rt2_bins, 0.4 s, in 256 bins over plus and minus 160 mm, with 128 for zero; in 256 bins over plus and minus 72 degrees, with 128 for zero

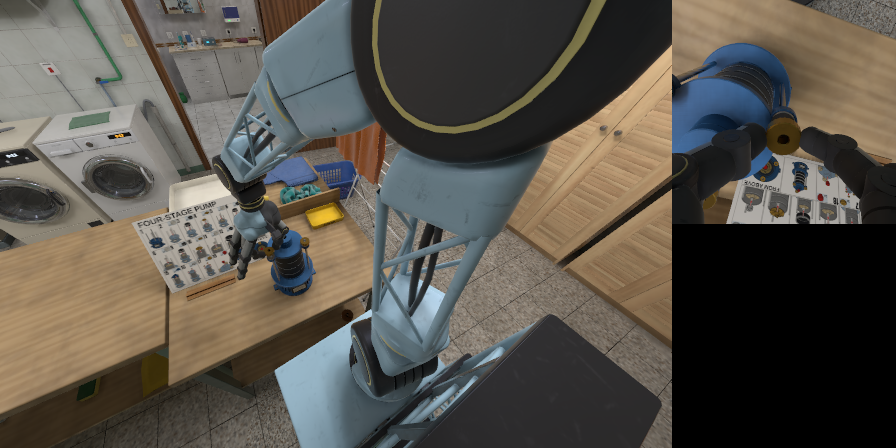R 461 130 1085, -1 2 -100, -18 98 2, 24, tips 0 -25 175, 30 101 174, 0 22 178, -30 98 176. Base. Camera 8 163 1631, 58 -35 -73, -51 -86 0

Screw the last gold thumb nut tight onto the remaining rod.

0 128 128 122 126 127 105 240 128 128 128 128 128 128 128 128 128 128 128 128 128 128 128
